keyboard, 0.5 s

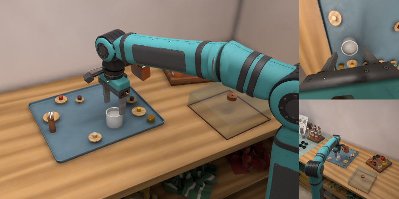R -91 660 866, 0 100 0, -67 0 75, 73. Base. Camera 748, 3 59 81, 100 -4 0

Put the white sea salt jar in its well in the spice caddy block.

> a1 f45 w1
